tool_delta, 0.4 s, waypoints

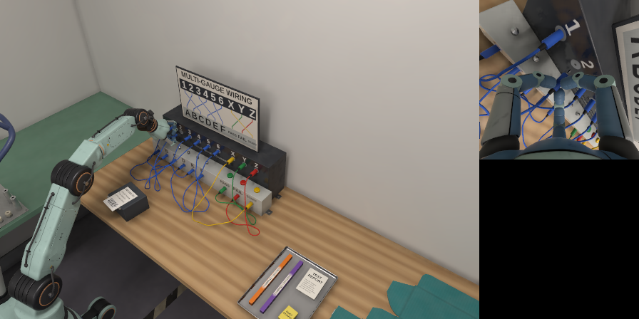R -318 1029 1374, 41 76 51, 91 -33 -25, 10, tips 0 -14 132, 10 6 131, -12 7 132. Base. Camera 1186, -2 65 76, 100 3 0

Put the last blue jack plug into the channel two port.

R508505508501500499490t500509493i500499501m507491492 B500500500
